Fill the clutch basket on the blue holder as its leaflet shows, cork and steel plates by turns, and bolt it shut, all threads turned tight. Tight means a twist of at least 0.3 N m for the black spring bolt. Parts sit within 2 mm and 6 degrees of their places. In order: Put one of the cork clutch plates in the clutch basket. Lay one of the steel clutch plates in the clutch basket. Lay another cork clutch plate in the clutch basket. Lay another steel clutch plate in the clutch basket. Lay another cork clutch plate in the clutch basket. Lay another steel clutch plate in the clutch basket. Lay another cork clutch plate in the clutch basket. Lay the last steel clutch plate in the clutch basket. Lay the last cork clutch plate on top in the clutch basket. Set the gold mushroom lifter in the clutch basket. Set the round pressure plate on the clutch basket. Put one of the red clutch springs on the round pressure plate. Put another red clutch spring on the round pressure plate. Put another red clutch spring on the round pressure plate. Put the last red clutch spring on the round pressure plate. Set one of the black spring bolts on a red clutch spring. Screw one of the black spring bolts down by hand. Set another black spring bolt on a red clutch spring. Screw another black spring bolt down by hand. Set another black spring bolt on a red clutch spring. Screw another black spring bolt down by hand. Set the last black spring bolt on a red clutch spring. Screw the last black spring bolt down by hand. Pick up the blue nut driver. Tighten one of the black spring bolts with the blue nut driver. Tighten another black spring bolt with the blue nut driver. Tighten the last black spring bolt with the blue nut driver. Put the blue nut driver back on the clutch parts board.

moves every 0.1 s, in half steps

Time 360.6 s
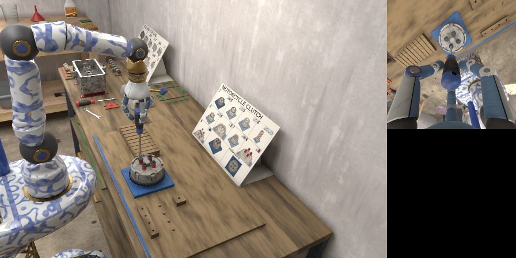C534 R460654491500600500444500417034t500475647i521512647m479512647e390577452

R500500500498408500500
R500500500498388500500
R500500500500386500500
R500500500500384502500
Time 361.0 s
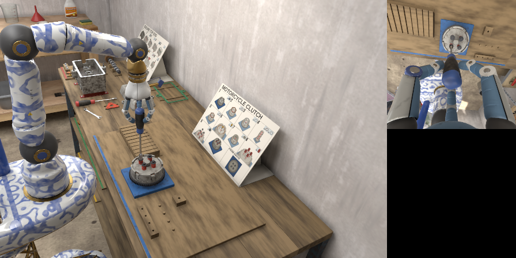C534 R460654491500600500511500401034t500475647i521512647m479512647e390577452

R500500500500384502500
R500500500498386500500
R500498500500386500500
R500498500500386500500
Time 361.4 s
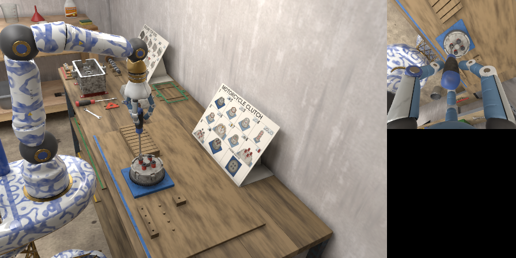C534 R460654491500600500587500451034t500475647i521512647m479512647e390577451

R500500500500386500500
R500500500498384500500
R500500500498384501500
R500500500498386501500
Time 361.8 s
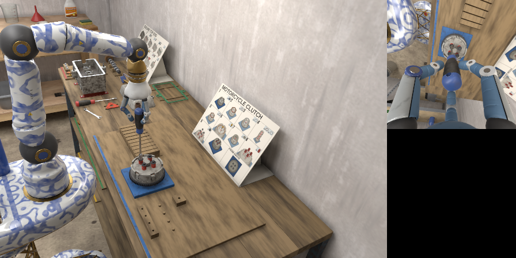C534 R460654491500600500597500522034t500475647i521512647m479512647e391577451

R500500500500386500500
R500500498500384500500
R500500498498392500500
R500500500498432500500
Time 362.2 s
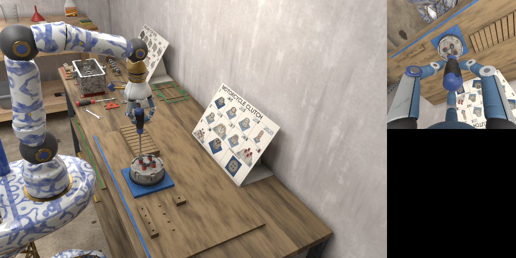C534 R460654491500600500545500590034t500475647i521512647m479512647e390577451

R500498500500474500500
hold
R500500500
Rt500504500i498499500m503498500
Rt500507500i496498500m505497500
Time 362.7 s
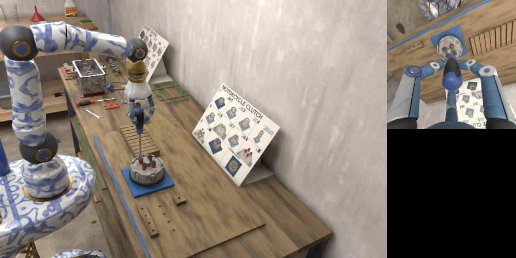C534 R460654491500600500540500592033t500475647i521512647m479512647e390577451

hold
Rt500502499i499500499m502499499
Rt500506496i492495496m509495495
Rt500512494i485491492m516491491
Rt500516492i480488489m520488488
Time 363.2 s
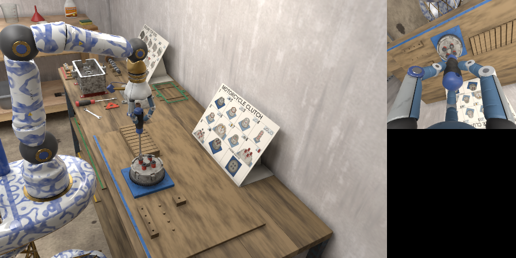C534 R460654491500600500540500592027t500480646i520511646m482511646e390577451

R500498500500508500500t500515493i480489490m519489490
R500498500500546500500
R500500500500580500500i481490490
R500500500500564500500i480491490
